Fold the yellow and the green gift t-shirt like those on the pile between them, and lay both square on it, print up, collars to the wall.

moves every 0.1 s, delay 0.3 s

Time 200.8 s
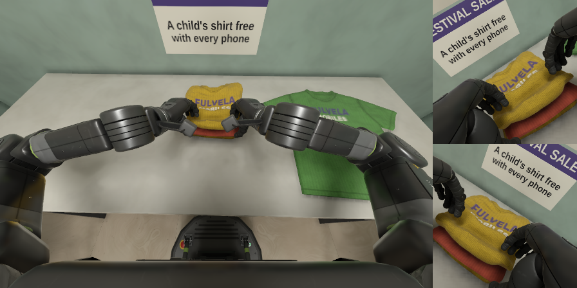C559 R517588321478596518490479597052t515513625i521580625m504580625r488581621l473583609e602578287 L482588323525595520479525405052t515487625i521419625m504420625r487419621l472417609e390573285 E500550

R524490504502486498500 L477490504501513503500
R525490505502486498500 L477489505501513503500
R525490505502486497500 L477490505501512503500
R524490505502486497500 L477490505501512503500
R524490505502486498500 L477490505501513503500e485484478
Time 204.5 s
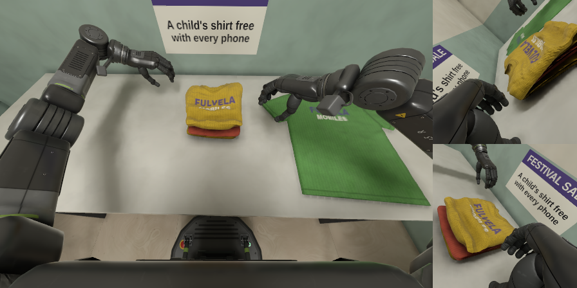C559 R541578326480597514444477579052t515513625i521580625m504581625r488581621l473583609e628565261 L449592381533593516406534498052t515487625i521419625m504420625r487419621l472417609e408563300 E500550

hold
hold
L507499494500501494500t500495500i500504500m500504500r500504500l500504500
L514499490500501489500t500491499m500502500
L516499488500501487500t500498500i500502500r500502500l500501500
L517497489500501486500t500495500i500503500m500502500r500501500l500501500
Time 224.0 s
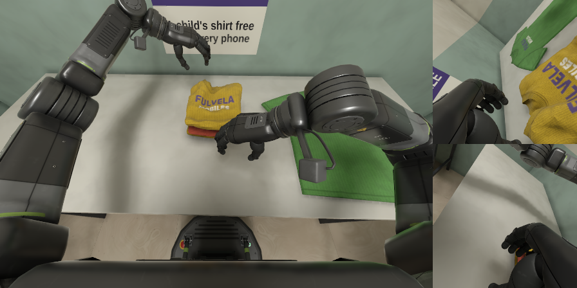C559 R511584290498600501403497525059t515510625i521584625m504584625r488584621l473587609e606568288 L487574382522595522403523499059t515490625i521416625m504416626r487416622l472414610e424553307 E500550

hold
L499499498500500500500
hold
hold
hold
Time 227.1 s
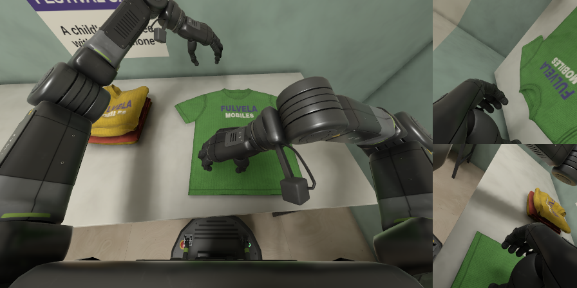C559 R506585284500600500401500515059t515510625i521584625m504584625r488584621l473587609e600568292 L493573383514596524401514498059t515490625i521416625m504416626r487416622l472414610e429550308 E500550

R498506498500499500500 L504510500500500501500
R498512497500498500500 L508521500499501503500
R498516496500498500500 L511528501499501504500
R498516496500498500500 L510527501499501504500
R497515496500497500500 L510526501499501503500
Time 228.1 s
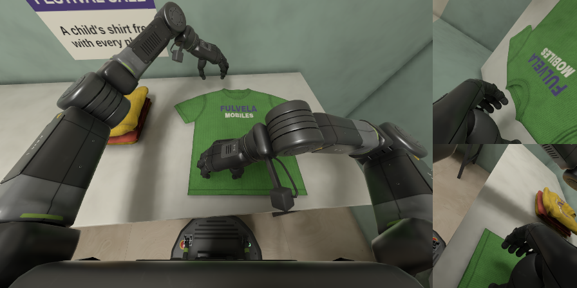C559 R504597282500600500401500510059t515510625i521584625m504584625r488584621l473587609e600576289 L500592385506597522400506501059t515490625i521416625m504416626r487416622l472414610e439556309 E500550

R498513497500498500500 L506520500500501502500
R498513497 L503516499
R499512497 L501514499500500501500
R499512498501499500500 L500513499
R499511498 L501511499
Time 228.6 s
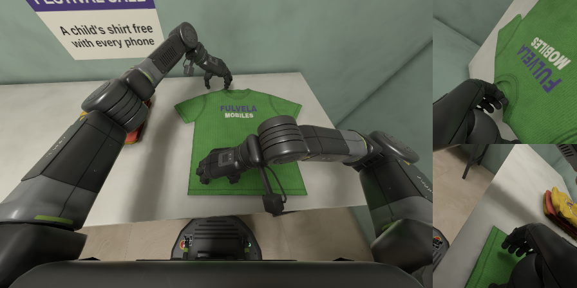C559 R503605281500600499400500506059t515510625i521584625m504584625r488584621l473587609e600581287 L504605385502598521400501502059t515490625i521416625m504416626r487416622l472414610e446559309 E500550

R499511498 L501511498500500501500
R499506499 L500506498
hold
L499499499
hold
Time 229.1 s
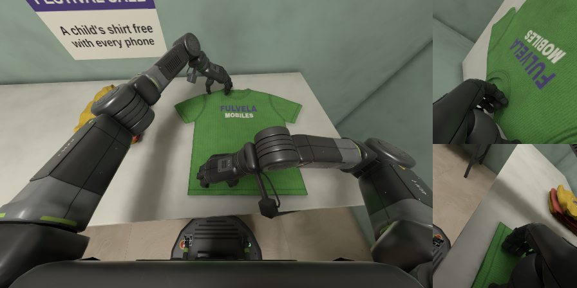C559 R502610280500600500400500506059t515510625i521584625m504584625r488584621l473587609e601584285 L504610385500598520400500502059t515490625i521416625m504416626r487416622l472414610e449561309 E500550

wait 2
R500500499
R500501499 L499500499
R499502499 L499502499
R499502499 L500502499
R499502499 L500502499
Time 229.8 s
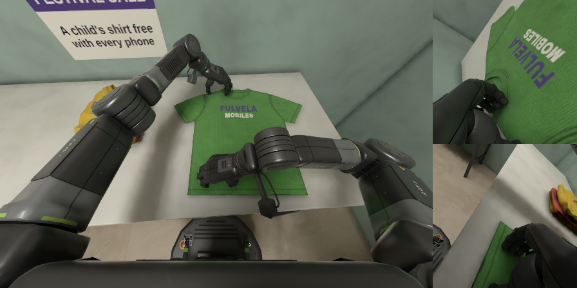C559 R503610280500600500400500505059t515510625i521584625m504584625r488584621l473587609e601584284 L504610385500598521400500502059t515490625i521416625m504416626r487416622l472414610e449561309 E500550

R500503499 L499503499
hold
Li500499500
Lt500500499
hold
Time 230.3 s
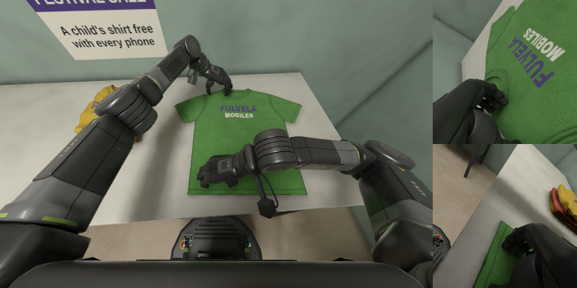C558 R502611281500600501400500506059t515510625i521584625m504584625r488584621l473587609e601585284 L504611386501598521400501502059t515491625i521417625m504416626r487416622l472414610e450562309 E500550

hold
R500501500 Li501499501
Rm500501501 Li501498501
hold
R500502499
hold
Rt501500499i500501500 Li500498500
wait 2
Rt500504500i500498500m500498500r500497500l500498500 Lt500496501i500501500m500503500r500503500l500501500
R500502499499500500500t500507501i500495500m500495500r500495500l500496500 L499503499500500500500t500494501i500504500m500505500r500505500l500504500
Rr500495500 Lm500505500
R500501500500500500500i500495500m500495500r500495500l500497500 Lt500496500i500505500m500505500r500505500l500503499
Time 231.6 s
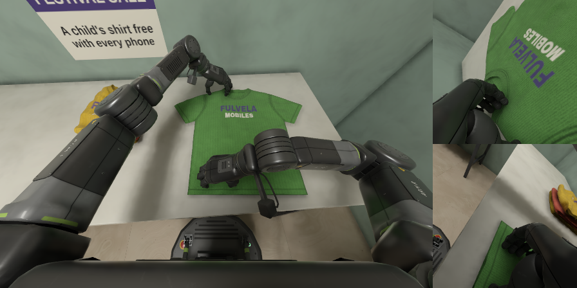C558 R502611281499600501400499505058t515510624i521584625m504583625r488584621l473586610e601585284 L504611386501598521400501502058t515490624i521417626m504416626r487416622l472414610e450562309 E500550

R500502500i500495500m500495500r500495500l500497500 L498502499t500496500i500505500m500505500r500505500l500503499
Rt500504500i500495500m500495500r500495500l500497500 Lm500506500r500505500l500504500
Rt500504500i500495500m500495500r500495500l500497500 L498503499t500496500i500505500m500505500r500506500l500506500
Rt500505500i500495500m500495500r500495500l500497500 Lt500495500i500505500m500506500r500506500l500506500
R499501499i500495500m500495500r500495500l500497500 Li500505500m500506500r500506500l500505500
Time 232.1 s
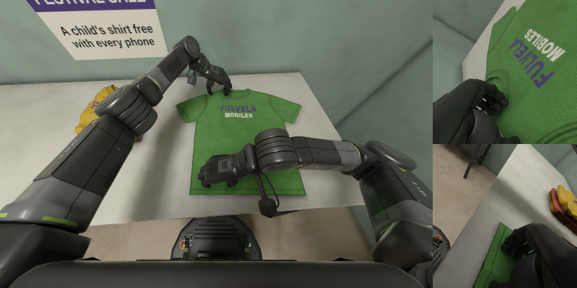C558 R502611281499600500400499505047t515514625i521576625m504576625r488576621l473580610e601585284 L505611386502598521400502502046t515484625i521420626m504425626r487424622l472421609e450562309 E500550

Rt500505500i500495500m500495500r500495500l500497500 Lt500495500i500506500m500506500r500506500l500506500
Rt500506500i500495500m500495500r500496500l500497500 Lt500494500m500506500r500506500l500506500
R500502500t500506500i500495500m500495500r500496500l500496500 L497503499t500494500i501506500m500506500r500506500l500505500
Rt500506500i500495500m500495500r500496500 Lt500493500i501506500m500506500r500506500l501505500
Rt500507500i500495500m500495500r500496500l500496500 Lt500493500i501506500m500506500r500506500l501505500
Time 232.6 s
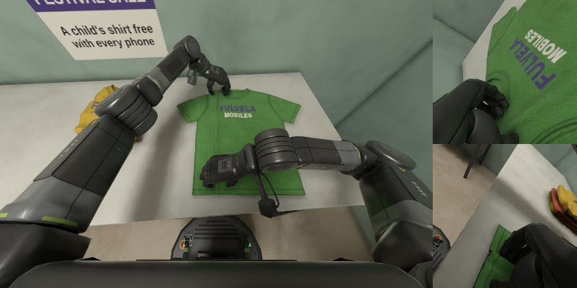C558 R502611281499600500400499505036t515517625i521569625m504569625r488568621l473576609e601585284 L505611386502598521400502502033t515478625i520425626m504434626r487434622l472430609e450562309 E500550

R499502499t500507500i500495500m500495500r500496500l500496500 Lt500493500i500506500m500506500r500506500l500505500
Rt501507500i500495500m500495500r500496500l500496500 Lt500493500i500507500m500506500r500506500l500505500
Rt501507499i500495500m500495500r500496500l500495500 Lt500493499i500507499m500506499r500506500l500505500
Rt501508499i500494500m500495500r500496500l500495500 Lt500493499i500507499m500506499r500506499l500505500
Rt501507500i500494500m500495500r500496500l500495500 Lt500494500i500506500m500506500r500506499l500505500
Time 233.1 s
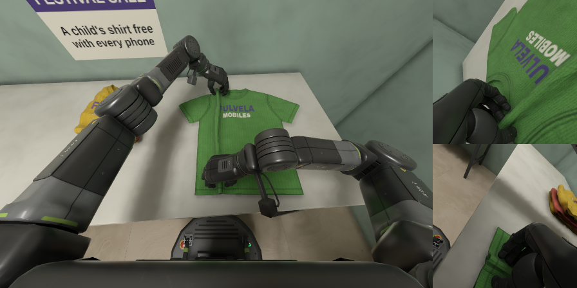C558 R502611281499600500400499505024t514523625i521562626m504562625r488562621l473570610e601585284 L505611386502598521400502502017t515469625i521431626m504442626r487442622l472437609e450562309 E500550

R500501499i500494500m500495500r500495500l500494500 Lt500495500m500505500r500506500l500505500
Rt500505500i500494500m500495500r500495500l500494500 Lt500494499i500504500m500506499l500505500
R500502500t500507500i500493499m500495500r500495500l500494500 Lt500491499i500506500l500505500
Rt500508499i500493498m500494499r500495500l500494500 Lt500495499l500505500
Rt500503499m500494499r500495500l500494500 Lt500496499i500506500m500503499
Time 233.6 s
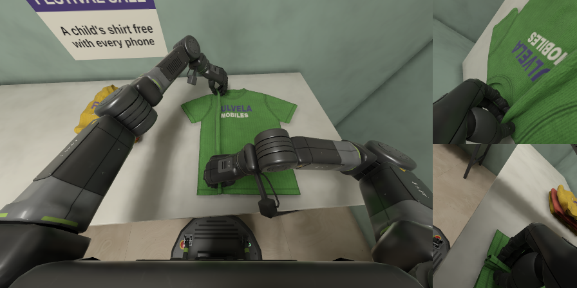C558 R502611281499600500400499505009t515530625i521554626m504554626r488556622l472562610e601585284 L505611386502598521400502502005t515463625i521438626m504448627r487451622l472445609e450562309 E500550

Rt502516495i499491497m501495498r500495500l500492500 L497503499t501488496i500506498m501506497
Rt503528489i498485493m501493496 Lt502475490i500511495m501509495
Rt505538482i498479490m501491494 Lt504463482i499517492m502513493
Rt505537483 Lt505462481i499517492m502514493
Ri496481491
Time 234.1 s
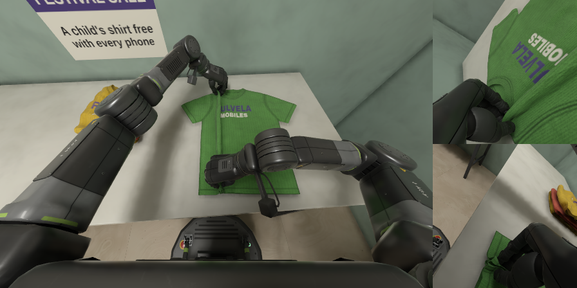C558 R502611281499600500400499505002t515533625i522550626m504550626r488548622l472551610e601585284 L504611386502598521400501502001t515462625i521443625m503449627r487453622l472451609e450562309 E500550

Ri497480490
Rt506537483i498479490m503490495
R499500499 L499501499
R499497499 L498498499
R499494499 L498495499
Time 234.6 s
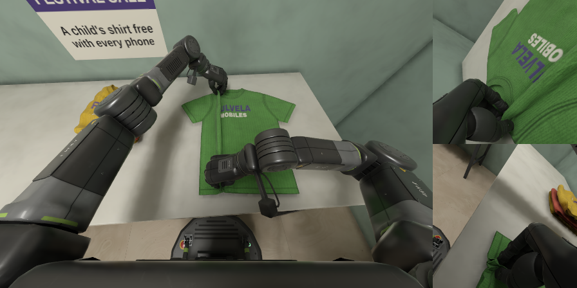C558 R502611281499600500400499505001t514534625i521550625m504550625r488547622l472549610e602585284 L504611386502598521400501502000t514460625i520444625m501449627r487453622l472451609e450562309 E500550

R499492498500500499500 L498492499
R499490498 L499489498501500501500
R499488498 L499488498
R498486499 L498486498501499500500
R498483499499500501500 L497483499501499499500
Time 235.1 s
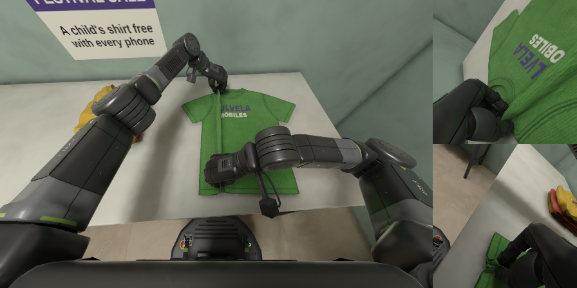C559 R502608280500600500400500505001t514534625i521550625m506551626r488548622l472549610e600583285 L504608385501598521400500502000t514460625i520444625m501449627r487453622l472451609e449561309 E500550

R498481499 L497480499502500498500
R497479499499500501500 L497478498502500497500
R497478499498500501500 L496477498502500497500
R497477499 L496477498501500497500
R497476499499500501500 L497477498501500498500
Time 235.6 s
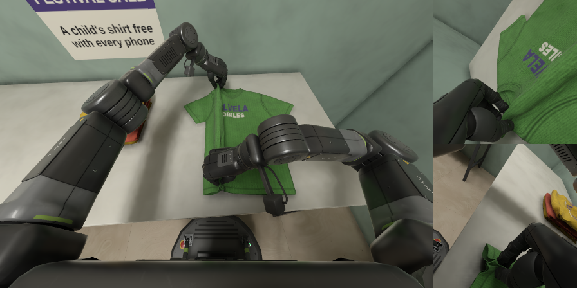C559 R502600280499600499400499505001t514534625i521550625m506551626r488548622l472549610e599578289 L503600386503597523400502502000t514460625i520444625m501449627r487453622l472451609e444559309 E500550

R497476499499501501500 L497476498502500498500
R497477499499501501500 L497476499502500497500
R497476499499500501500 L496476499502500497500
R497476500498500501500 L496476498502500498500
R497476499498500501500 L496476498502500498500e493489500
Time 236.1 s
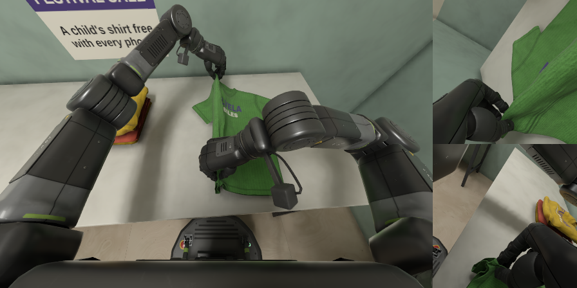C559 R500587280496600497400497506001t514534625i521550625m506551626r488548622l472549610e596572293 L502587385508596526400508502000t514460625i520444625m501449627r487453622l472451609e439556309 E500550

R497477499499500501500 L496476499502500497500
R496477499499500501500 L496476499502500497500
R496477499499500501500 L496477498
R495477499499500502500 L495477498501499498500
R493476499499501502500 L493477499502499497500
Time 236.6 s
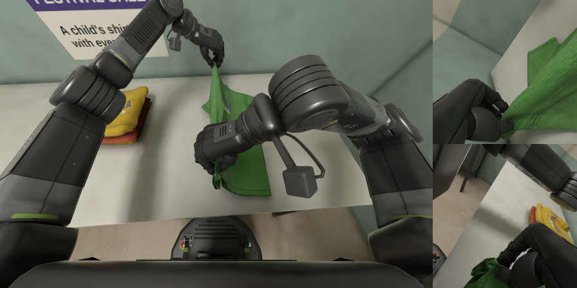C559 R499575280494600494400495506001t514534625i521550625m506551626r488548622l472549610e593565297 L500575385512595530401512502000t515460625i520444625m501449627r487453622l472451609e435551309 E500550

R491477499500501503500 L490477499502500497500
R489477499501500504500 L488477498502500497500
R489478499501500504500 L487478498502499497500
R488478499501500504500 L487478498503499497500
R487479499501500504500 L486478499503500497500
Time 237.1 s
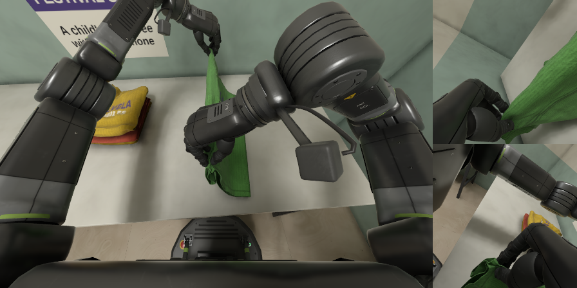C559 R494563280489599494401490507001t514534625i521550625m506551626r488548622l472549610e588558300 L496563385516593532401516502000t515460625i520444625m501449627r487453622l472451609e432547309 E500550

R487479498501500504500 L486478499502500496500
R487478498501500504500 L486478499502499497500
R487478499501500504500 L486478498502499497500
R487479499501500504500 L487478498502499497500e491492496
R487479498501500504500 L487479498502500497500e492490497
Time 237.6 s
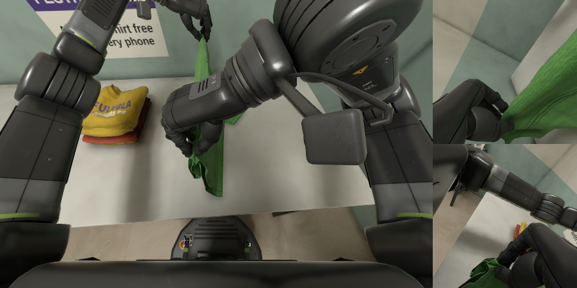C559 R488553280483598496402483507001t514534625i521550626m506551626r488548622l472549610e582552303 L490554385520591536402521501000t515460625i520444625m501449627r487453622l472451609e427545308 E500550

R488478499501500504500 L486479499502500497500
R488478499501500504500 L486479499502499497500
R488479499501500504500 L486478498502499497500
R487478498501500505500 L487477498503499497500
R487478498501500505500 L487478498503500497500
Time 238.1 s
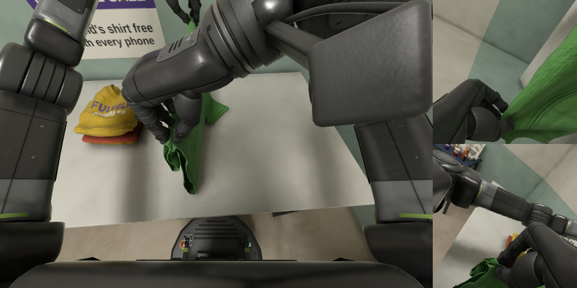C559 R481541280476597497403476506001t514535625i521550626m506551626r488548622l472549610e576545305 L482542385525588540404527501000t515459625i520444625m501449627r487453622l472451609e422540306 E500550

R488478499501500504500 L487479498502500497500
R488479499501500504500e494484499 L486478499502499497500
R488479498501500504500e499478497 L487478499502499497500
R488479498501500504500e499480497 L487478498502499497500
R489478499501500504500e495484498 L487479498502500497500
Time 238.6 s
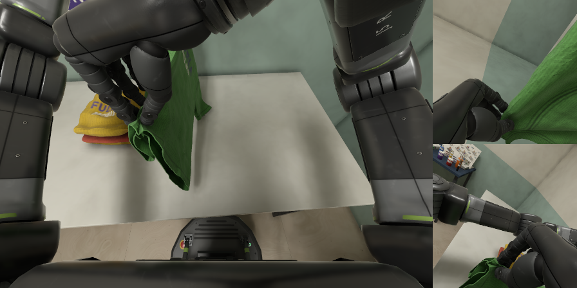C559 R474532281469595499405470506001t514535625i521550626m506551626r488548622l472549610e570539306 L476532385530585543405532501000t515459625i520444625m501449627r487453622l472451609e420536305 E500550

R488478499501500505500 L487478498503500497500
R491483499501500504500 L491484499502499498500
L496490499
R500497498
hold
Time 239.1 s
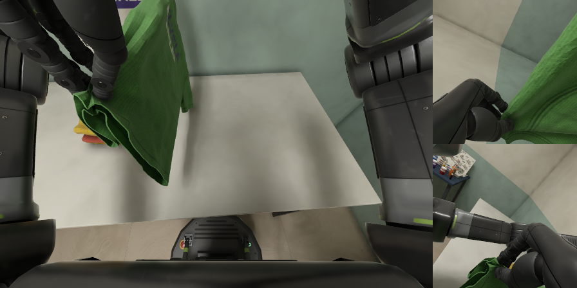C559 R468521281463593500407463505001t514535625i521551626m506551626r488548622l472549610e567530305 L469522385534582546407537502000t515459625i520444625m501449627r487453622l472451609e419531304 E500550

hold
R501499499
hold
hold
L502499498
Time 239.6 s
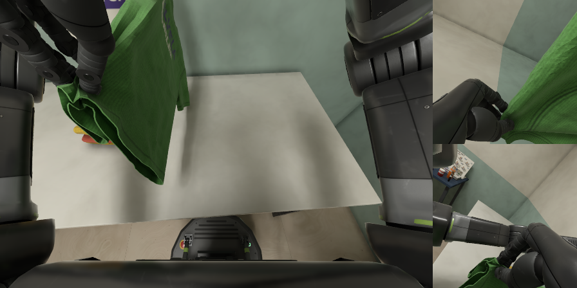C559 R467521281463593501407463505001t514535625i521551626m506551626r488548622l472549610e567530305 L469521385534582547407537501000t515459625i520444625m501449627r487453622l472451609e419531304 E500550

hold
hold
hold
hold
hold
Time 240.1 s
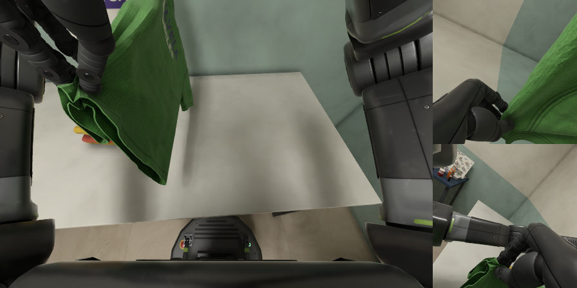C559 R467521281463593501407463505001t514535625i521551626m506551626r488548622l472549610e567530305 L469521385533582547407537501000t515459625i520444625m501449627r487453622l472451609e419531304 E500550

hold
hold
hold
hold
hold
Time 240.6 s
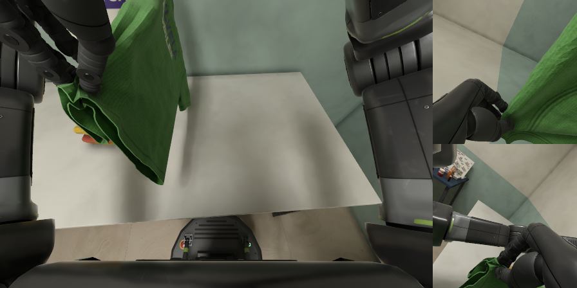C559 R467521281463593501407463505001t514535625i521551626m506551626r488548622l472549610e567530305 L469521385533582547407537501000t515459625i520444625m501449627r487453622l472451609e419531304 E500550

hold
hold
hold
hold
hold
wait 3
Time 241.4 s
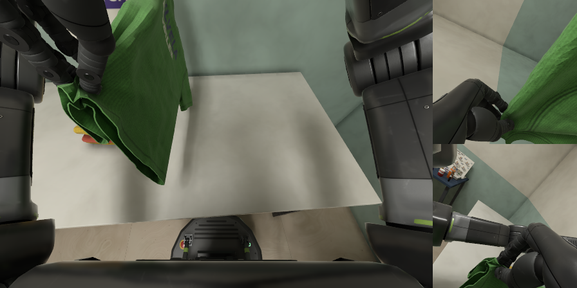C559 R467521281463593501407463505001t514535625i521551626m506551626r488548622l472549610e567530305 L469521385533582547407537501000t515459625i520444625m501449627r487453622l472451609e419531304 E500550

hold
R505501498 L505501499
R508504498500500499500 L509503499
R511506499 L512505500500501499500
R512506499500500499500 L513506500
R513508498500500498500 L513508499500500500500
R514510498499500497500 L514509499499500502500
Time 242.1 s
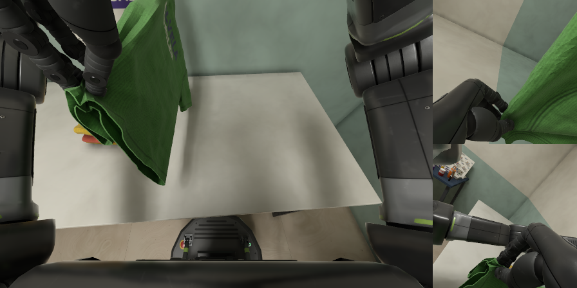C559 R470522281463593501407463505001t514535625i521551626m506551626r488548622l472549610e569531305 L471522386534582546407538502000t515459625i520444625m501449627r487453622l472451609e419532304 E500550

R515511498498500497500 L515510499
R515512499498501497500 L517512499499501502500
R515512499499501497500 L516513499
R515513499499500496500 L516512499499500502500
R516512499498500497500 L516512498499500502500e504503502
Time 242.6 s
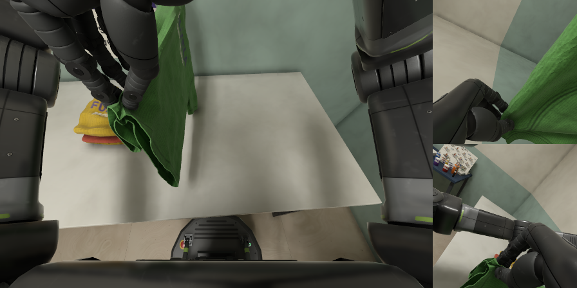C559 R477528280467595499406467506001t514535625i521551626m506551626r488548622l472549610e575535304 L478528386533583545407536502000t515459625i520443625m501449627r487453622l472451609e421536305 E500550

R516512499498500497500 L516512498499500502500
R516513499498500497500 L516512499
R515513498499500497500 L516512499499500501500
R515512499499501497500 L515513499499501502500
R515512499499501496500 L516512499499501502500
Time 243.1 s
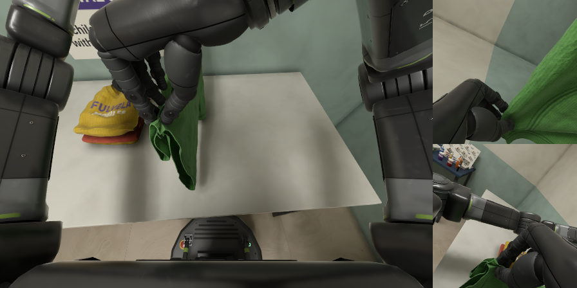C559 R484534280472596496404472507001t514535625i521550626m506551626r488548622l472549610e581540303 L486534385530585544406533502000t515459625i520443625m501449627r487453622l472451609e423539306 E500550

R515512499498500496500 L516512499499500502500
R515513499498500497500 L515512499499500502500
R514512499499500497500 L515512499
R514512499499500497500 L516512499499500501500
R515512498498500497500 L516512499499500502500
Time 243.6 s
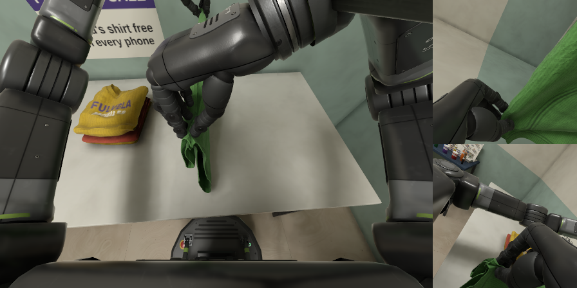C559 R492542280478597494403479509001t514535625i521550626m506551626r488548622l472549610e588545301 L494542385528587541404530502000t515459625i520443625m501449627r487453622l472451609e427541308 E500550

R515513499498500497500 L516512499
R515513499499500497500 L515512498499501502500
R514513499499500496500 L515512498
R514512499498501496500 L515512499499500502500
R514513499498501497500 L515513499
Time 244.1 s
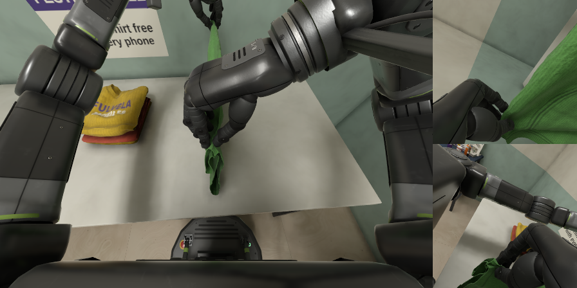C559 R500549280483598491402484510001t514535625i521550626m506551626r488548622l472549610e594550298 L502549385525588540404527502000t515459625i520443625m501449627r487453622l472451609e432544309 E500550

R515513499499500497500 L515512499499500501500
R514512498499500497500 L515512499499501502500
R514512499498500497500 L514512499
R514512499498500497500 L515512499499500502500
R514513499499500496500e515506489 L514512499
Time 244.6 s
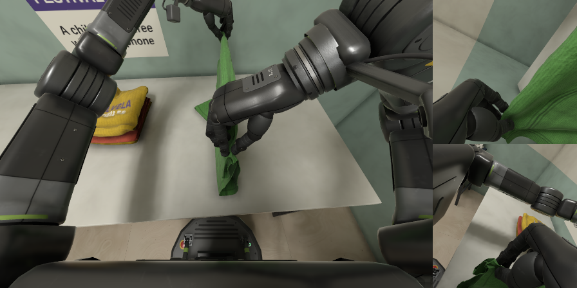C559 R507556280488599489401489511001t514535625i521550626m506551626r488548622l472549610e601555294 L509556385523590538403524502000t515459625i520443625m501449627r487453622l472451609e437546309 E500550

R514512499499501496500 L515511499499500501500
R514513499498501497500 L514512499499500502500
R514513499498500497500 L515513499499501502500
R514513499499500497500 L515512499499501502500
R514512499499500496500 L515512499
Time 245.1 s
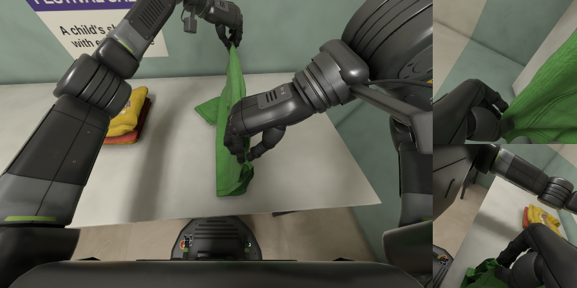C559 R515563280493599486401495512001t514535625i521550626m506551626r488548622l472549610e608559288 L517563385521591536402522502000t515459625i520443625m501449627r487453622l472451609e444547310 E500550

R514512499499500496500 L515512498499500501500e515498499
R512511499498500497500 L513512498499500502500e514496498
R507507499 L507506499
R502502499500500499500 L502501499
hold
